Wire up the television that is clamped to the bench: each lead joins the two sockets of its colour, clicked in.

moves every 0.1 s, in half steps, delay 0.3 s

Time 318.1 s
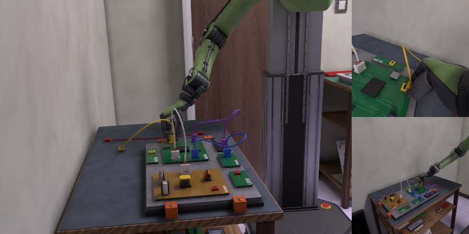C516 R492611576499595468400497493005t511532624i516560625m507545562r490543556e539533656

R500490500498500502500
R500490498
R501492492
R503498488
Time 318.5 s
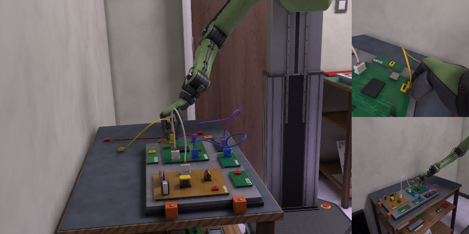C516 R492610576499594467400496493005t511532624i516560625m507545562r490543556e538533657

R503500490
hold
hold
hold
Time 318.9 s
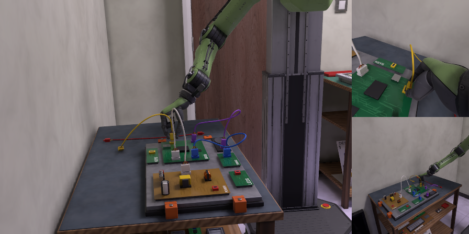C516 R493609574499594467400496493005t512532624i516560625m507545562r490543556e539533656

hold
R500500500500504500500
R500500498500512498500
R500502496498518496500
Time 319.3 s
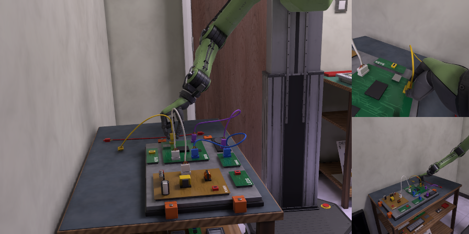C516 R493609574499594467400496493005t512532624i516560625m507545562r490543556e538533656

R500504498498518496500t504522493
R500506500500514496500
R500504500
R500504500500504498500
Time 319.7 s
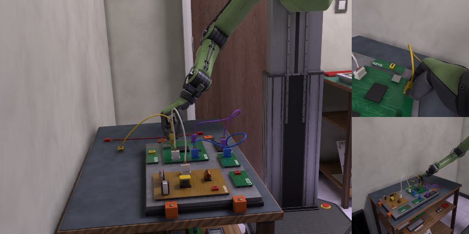C516 R492609574498594466400498502005t512532624i516560625m507545562r490543556e539534654

R500504500502506498500
R500504500502502500500
R502506500500492500500
R502506502
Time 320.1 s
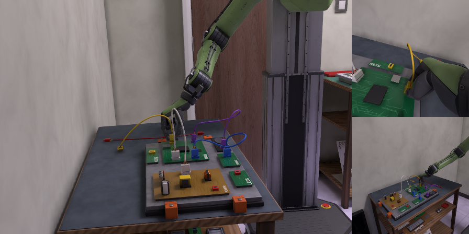C516 R492610574497594467400500508005t511532624i516560625m507545562r490543556e541535652

R500506502500502500500
R498506500
R500508500500496500500
R500508500500490502500
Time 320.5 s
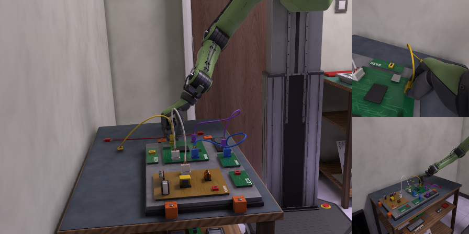C516 R492610574498594467400500506005t511532624i516560625m507545562r490543556e541534652

R498510502500492500500
R498510500500496500500
hold
hold
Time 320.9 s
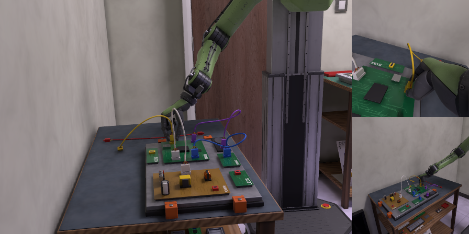C516 R492611573498594466400499503005t511532624i516560625m507545562r490543556e540534653

hold
hold
hold
R500506500
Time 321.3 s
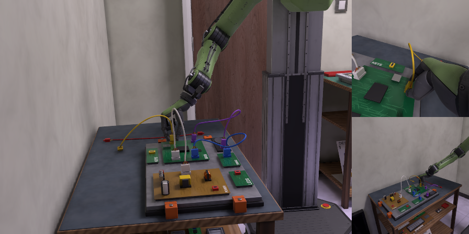C516 R492611573498594466400499502005t511532624i516560625m507545562r490543556e540534653

R500504500502502500500
R500504500502506498500
R500502500502510498500
R500502502502512498500
R502502500502512498500
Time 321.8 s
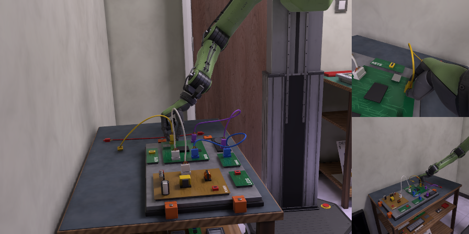C516 R492610573498594466400499503005t511532624i516560625m507545562r490543556e540534652

R502504500502510498500
R502504500502510498500
R500504502
R498504502
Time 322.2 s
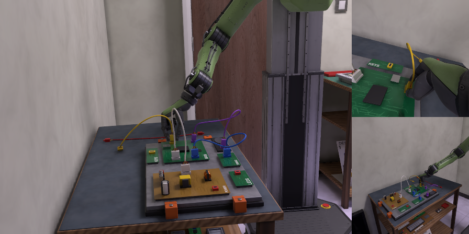C516 R493610573497595468401500510005t511532624i516560625m507545562r490543556e541535651

R498504502500498500500
R498506502500494500500
R500506502500490502500
R500506500500490502500
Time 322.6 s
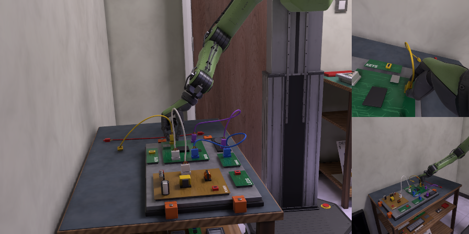C516 R492610573496595468401501515005t511532624i516560625m507545562r490543556e542535650

R500508500500492500500
R500508500500494500500
R500508502500496500500
Rt503521493
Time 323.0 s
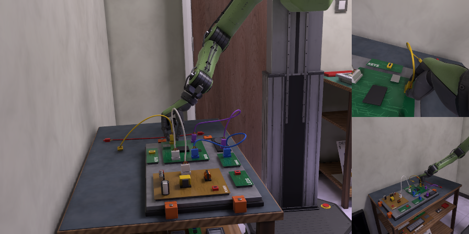C516 R492610573497595468400500509005t511532624i516560625m507545562r490543556e541535651

hold
hold
hold
R500508500500498500500t505530487i505471486m500500501
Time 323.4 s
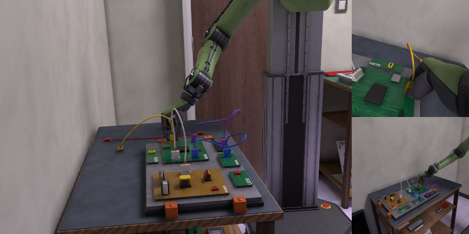C516 R492611573498594467400500507005t511532624i516560625m507545562r490543556e541535651

R500508500500496500500t508541479i508461477
R500508500500494500500t509541478i508460476
R500508500500492500500
R498510500m500500499
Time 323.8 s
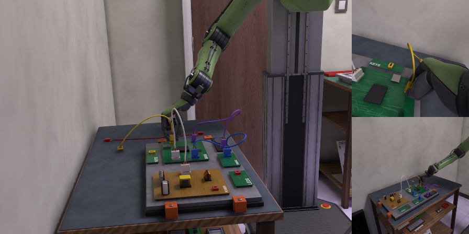C516 R493611573498594467400500506004t510533624i516560625m507545563r490543556e541535652

R498512500504502498500
hold
R498514500502496500500
R498516502502492500500
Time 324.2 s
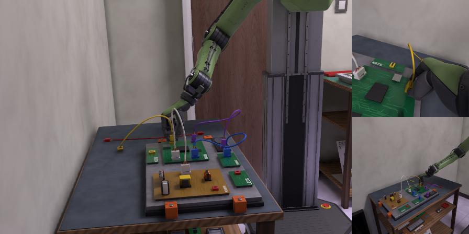C516 R493611573498594466400499503003t509535623i516560625m507545563r490543556e541535652

R498518502504498498500
Rt510538480
R498520502502500498500t511539479
R496520502502496498500
